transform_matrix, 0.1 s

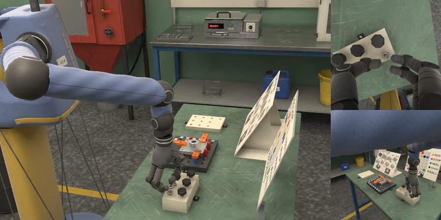R 662 -482 86, 0 -1 -100, -62 -79 1, 19, tips 0 -22 159, 15 21 160, -15 20 160. Base. Camera 871 -1678 945, -15 90 -42, 99 14 -6
matrix: 0.787 -0.617 0.002 0.662 -0.617 -0.787 -0.009 -0.482 0.008 0.006 -1.000 0.086; gripper: 0.019; thumb: 0.000 -0.022 0.159; index: 0.015 0.021 0.160; middle: -0.015 0.020 0.160
base: 0.000 0.000 0.000

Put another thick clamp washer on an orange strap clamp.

matrix: 0.787 -0.617 0.003 0.662 -0.617 -0.787 -0.009 -0.482 0.008 0.005 -1.000 0.084; gripper: 0.020; index: 0.015 0.020 0.160
